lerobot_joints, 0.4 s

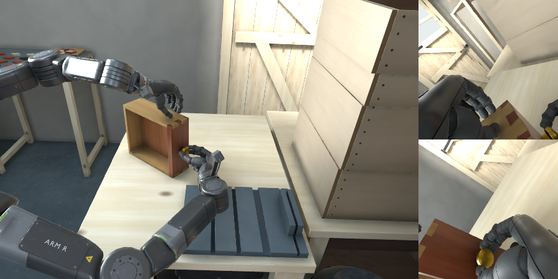R joints 51 44 -43 69 138 -51 16, 592 -185 102, -16 99 0, 97 16 -18, 24, tips 14 28 124, 24 66 126, 6 68 126, -10 40 66, -21 39 59. L joints 104 -2 -84 76 44 -84 77, 592 -118 220, 34 -1 -94, -94 2 -34, 14, tips 15 -32 125, 21 -62 125, 4 -61 125, -13 -62 122, -28 -64 109. Torso joints 262. Base. Camera 96 -798 642, 59 61 -53, 73 -68 4
{"right_j1.pos": 51.0, "right_j2.pos": 44.0, "right_j3.pos": -42.9, "right_j4.pos": 69.5, "right_j5.pos": 138.3, "right_j6.pos": -50.8, "right_j7.pos": 15.8, "right_grip.pos": 24, "right_thumb_x.pos": 14.1, "right_thumb_y.pos": 28.1, "right_thumb_z.pos": 124.4, "right_index_x.pos": 24.3, "right_index_y.pos": 65.6, "right_index_z.pos": 125.6, "right_middle_x.pos": 6.4, "right_middle_y.pos": 67.7, "right_middle_z.pos": 126.0, "right_ring_x.pos": -10.1, "right_ring_y.pos": 40.0, "right_ring_z.pos": 66.3, "right_little_x.pos": -21.2, "right_little_y.pos": 38.9, "right_little_z.pos": 59.3, "left_j1.pos": 104.3, "left_j2.pos": -1.8, "left_j3.pos": -84.4, "left_j4.pos": 76.1, "left_j5.pos": 43.5, "left_j6.pos": -84.0, "left_j7.pos": 77.2, "left_grip.pos": 15, "left_thumb_x.pos": 14.9, "left_thumb_y.pos": -32.3, "left_thumb_z.pos": 124.5, "left_index_x.pos": 20.9, "left_index_y.pos": -61.6, "left_index_z.pos": 125.2, "left_middle_x.pos": 4.2, "left_middle_y.pos": -61.4, "left_middle_z.pos": 125.3, "left_ring_x.pos": -12.8, "left_ring_y.pos": -61.9, "left_ring_z.pos": 121.8, "left_little_x.pos": -27.9, "left_little_y.pos": -64.2, "left_little_z.pos": 109.5, "t1.pos": 261.7, "forward.pos": 0.0, "left.pos": 0.0, "turn_left.pos": 0.0}

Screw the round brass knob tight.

{"right_j1.pos": 68.3, "right_j2.pos": 46.8, "right_j3.pos": -61.5, "right_j4.pos": 66.6, "right_j5.pos": 128.9, "right_j6.pos": -62.5, "right_j7.pos": 60.3, "right_grip.pos": 5, "right_thumb_x.pos": 18.1, "right_thumb_y.pos": 52.4, "right_thumb_z.pos": 116.1, "right_index_x.pos": 21.4, "right_index_y.pos": 51.4, "right_index_z.pos": 121.4, "right_middle_x.pos": 5.4, "right_middle_y.pos": 51.3, "right_middle_z.pos": 119.2, "right_ring_x.pos": -10.1, "right_ring_y.pos": 40.0, "right_ring_z.pos": 61.1, "right_little_x.pos": -20.3, "right_little_y.pos": 39.2, "right_little_z.pos": 55.3, "left_j1.pos": 104.0, "left_j2.pos": -1.8, "left_j3.pos": -84.7, "left_j4.pos": 76.1, "left_j5.pos": 43.4, "left_j6.pos": -83.8, "left_j7.pos": 77.2, "left_grip.pos": 19, "left_thumb_x.pos": 14.9, "left_thumb_y.pos": -28.3, "left_thumb_z.pos": 125.5, "left_index_x.pos": 20.9, "left_index_y.pos": -61.6, "left_index_z.pos": 125.2, "left_middle_x.pos": 4.1, "left_middle_y.pos": -61.3, "left_middle_z.pos": 125.0, "left_ring_x.pos": -12.8, "left_ring_y.pos": -61.9, "left_ring_z.pos": 121.8, "left_little_x.pos": -27.9, "left_little_y.pos": -64.1, "left_little_z.pos": 109.5, "t1.pos": 261.3, "forward.pos": 0.0, "left.pos": -0.2, "turn_left.pos": 0.0}
